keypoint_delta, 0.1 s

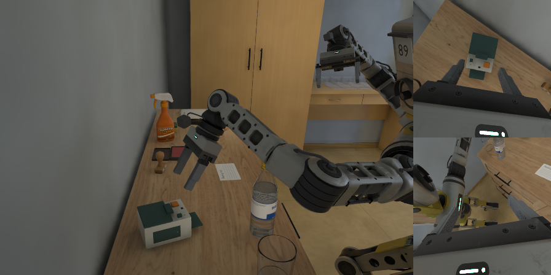R 449 200 1016, -17 67 -72, -87 25 44, 110. L -53 378 663, -46 86 -20, -39 0 92, 76. Camera 537, 0 38 93, 100 -1 0

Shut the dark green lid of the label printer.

done
